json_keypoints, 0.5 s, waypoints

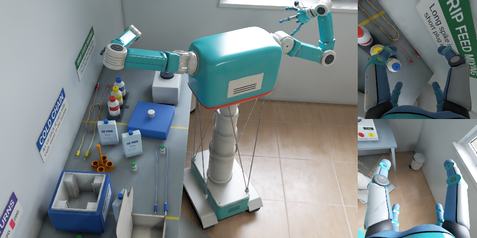R 178 -437 412, 67 34 -67, 18 -94 -29, 126, tips 0 -73 123, 72 0 123, 0 72 123, -72 0 123. L 377 539 287, 33 51 -79, 21 78 59, 106, tips 0 60 123, 59 0 123, 0 -59 123, -59 0 123. Base. Camera -1317 830 1485, 66 -27 -70, -37 -93 0
{"right": {"points": [97.8, -477.6, 491.7, 164.4, -368.7, 432.9, 191.1, -506.0, 390.6], "thumb": [0.0, -72.6, 123.2], "index": [72.4, 0.0, 123.3], "middle": [0.0, 72.4, 123.3], "ring": [-72.4, 0.0, 123.3]}, "left": {"points": [337.5, 477.1, 382.2, 390.2, 587.5, 324.1, 363.5, 489.7, 249.9], "thumb": [0.0, 59.6, 123.4], "index": [59.4, 0.0, 123.5], "middle": [0.0, -59.4, 123.5], "ring": [-59.4, 0.0, 123.5]}, "base": [0.0, 0.0, 0.000]}

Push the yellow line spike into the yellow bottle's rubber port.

{"right": {"points": [98.3, -477.9, 491.6, 164.7, -369.1, 432.6, 191.4, -506.3, 390.3], "ring": [-72.3, 0.0, 123.3]}, "left": {"points": [303.7, 556.3, 326.9, 322.8, 664.4, 259.5, 305.5, 591.4, 203.0], "thumb": [0.0, 46.8, 123.5], "index": [38.0, 0.0, 123.5], "middle": [0.0, -38.0, 123.5], "ring": [-38.0, 0.0, 123.5]}, "base": [-0.8, 0.0, 0.000]}
